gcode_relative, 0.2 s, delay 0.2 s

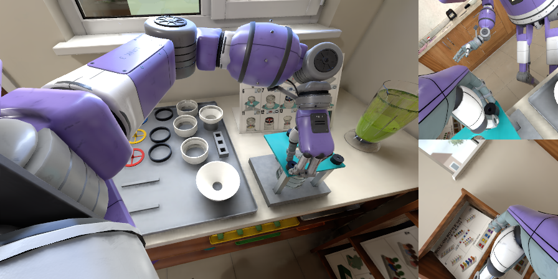R 264 -315 94, 98 21 0, 21 -98 0, 96, tips 15 -12 123, 21 106 124, 4 106 125, -13 107 122. L 457 108 168, 0 -1 -100, 61 79 0, 19, tips 16 -29 124, 24 -63 126, 7 -63 125, -10 -43 56. Base. Head 50 46. Camera 148 61 503, 45 53 -72, 76 -65 0

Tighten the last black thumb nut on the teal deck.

T2 G91 G1 X-0.4 Y-0.3 Z0.3 A-0.5 B-0.1 C-23.3 S4.7
